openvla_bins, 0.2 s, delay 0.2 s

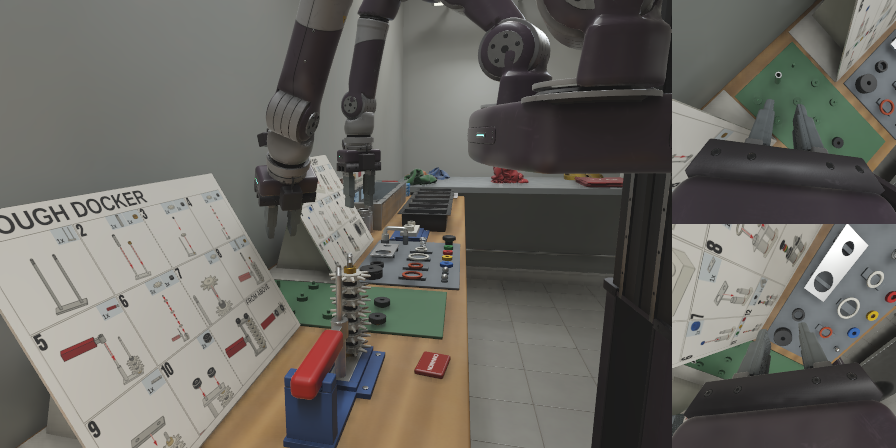R 55 -54 1085, 1 98 20, 89 -11 45, 41. L -99 6 812, -16 74 65, 94 -10 34, 29. Base. Camera 326, -2 -98 -19

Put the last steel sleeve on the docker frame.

128 128 128 128 128 128 111 116 140 154 127 122 127 84 128 128 128
